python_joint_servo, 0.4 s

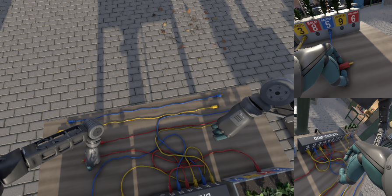R joints 60 98 -76 134 119 -71 -88, 260 -301 253, 1 0 -100, -43 91 -1, 15, tips 17 26 106, 17 68 108, 6 43 74, -10 40 66. L joints 50 44 -98 95 80 -96 -111, 276 280 -4, -4 40 -92, 100 6 -1, 14, tips 18 -26 106, 17 -68 108, 7 -43 74, -10 -40 66. Torso joints 453. Base. Camera 217 -11 793, 39 -8 -92, -19 -98 0
right.servo_j([1.048, 1.708, -1.335, 2.346, 2.082, -1.234, -1.544])
right.gripper.move(0.015)
right.move_thumb(0.017, 0.026, 0.106)
right.move_index(0.017, 0.068, 0.108)
right.move_middle(0.006, 0.043, 0.074)
right.move_ring(-0.010, 0.040, 0.066)
left.servo_j([0.874, 0.759, -1.706, 1.660, 1.398, -1.671, -1.938])
left.gripper.move(0.014)
left.move_thumb(0.018, -0.026, 0.106)
left.move_index(0.017, -0.068, 0.108)
left.move_middle(0.007, -0.043, 0.074)
left.move_ring(-0.010, -0.040, 0.066)
torso.move(0.453)
base.move(0.000, 0.000, 0.000)

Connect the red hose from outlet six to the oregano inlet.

right.servo_j([1.049, 1.709, -1.334, 2.347, 2.083, -1.235, -1.544])
right.move_thumb(0.016, 0.026, 0.107)
right.move_index(0.017, 0.067, 0.107)
right.move_middle(0.006, 0.044, 0.074)
left.servo_j([0.892, 0.758, -1.730, 1.658, 1.409, -1.656, -1.939])
left.gripper.move(0.009)
left.move_thumb(0.018, -0.031, 0.107)
left.move_index(0.018, -0.062, 0.107)
